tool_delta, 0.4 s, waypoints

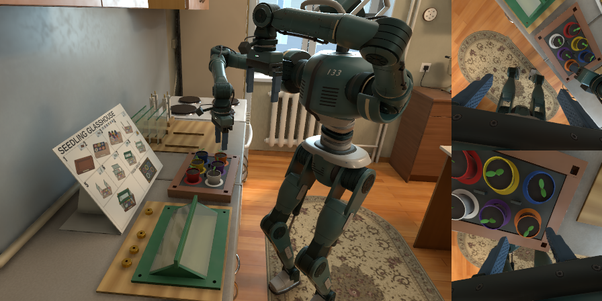R -8 474 1076, -1 100 0, -36 0 93, 63. L 111 219 871, 0 100 0, -51 0 86, 110. Base. Camera 596, 1 42 91, 100 -2 0

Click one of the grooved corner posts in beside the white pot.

R499501500501499501500 L499501499500500500500 B468458588
